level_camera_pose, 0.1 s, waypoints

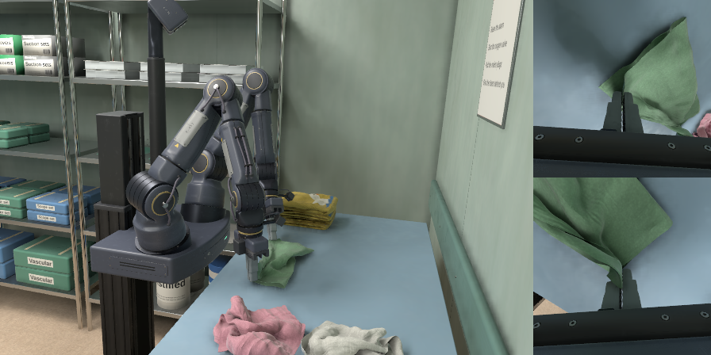R -21 544 1099, 6 100 3, 50 0 -87, 2. L 36 540 1376, 11 86 -50, 41 -50 -76, 2. Base. Camera 1409, 1 24 97, 100 -3 0
R495636525506600503550500413002 L509635594511586450541450424002 B500500500

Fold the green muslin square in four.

R496632525506600503551500414000 L511630593511586450541450424003
